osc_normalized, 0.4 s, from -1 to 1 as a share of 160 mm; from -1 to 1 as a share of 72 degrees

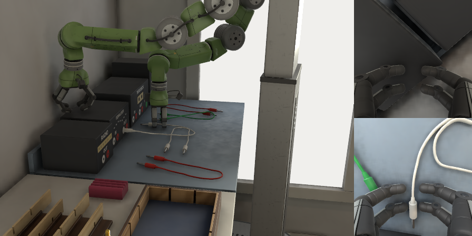R 323 37 -3, 1 0 -100, -40 92 0, 20, tips 18 -18 130, 18 18 130, -18 17 130, -18 -17 130. L 522 303 120, 12 -11 -99, 67 74 0, 26, tips 18 21 131, 18 -21 131, -18 -21 130, -18 21 131. Base. Camera -243 1493 546, 30 -90 -31, -95 -32 1

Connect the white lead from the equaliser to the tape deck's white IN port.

[0.000, 0.000, 0.000, 0.000, 0.000, 0.000, 0.83, 0.000, 0.022, 0.002, 0.000, -0.029, 0.003, 0.000, -0.031, 0.003, 0.000, 0.031, 0.003, 0.000, 0.000, 0.000, 0.000, 0.000, 0.000, 0.59, 0.000, 0.000, 0.000, 0.000, 0.000, 0.000, 0.000, 0.000, 0.000, 0.000, 0.000, 0.000, 0.000, 0.000, 0.000]
